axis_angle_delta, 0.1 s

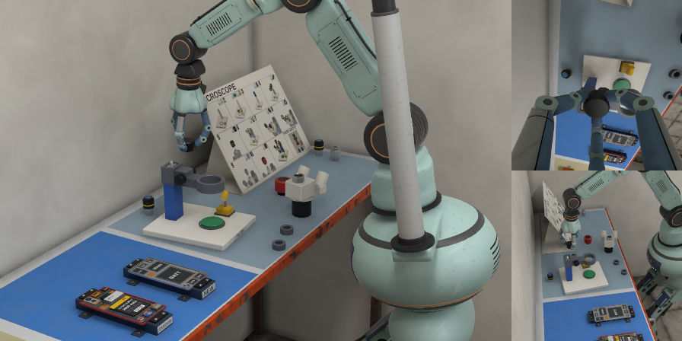R 503 -73 975, 7 -3 -100, -87 49 -8, 32, tips 0 -23 146, 20 11 146, -23 13 146. Base. Camera -305 1759 1683, 30 -88 -37, -95 -32 -1

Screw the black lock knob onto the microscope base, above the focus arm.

position: 2.1 3.1 0.3; rotation: 0.14 0.27 0.95 7.0; gripper: 1.7; thumb: 0.0 1.2 -0.5; index: -1.4 -0.8 -0.7; middle: 1.6 -0.8 -0.7
base: 0.0 0.0 0.0
